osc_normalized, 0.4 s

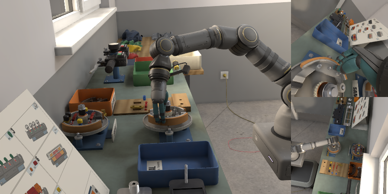R 542 182 74, -4 -1 -100, 30 96 -2, 4, tips 13 31 104, 20 48 106, 6 48 105. Base. Camera 569 1071 463, 2 -94 -34, -100 0 -5

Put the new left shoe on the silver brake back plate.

[0.000, -0.002, -0.046, 0.001, -0.001, 0.012, 1.00, 0.000, 0.000, 0.000, 0.000, 0.000, 0.000, 0.000, 0.000, 0.000, 0.000, 0.000, 0.000]
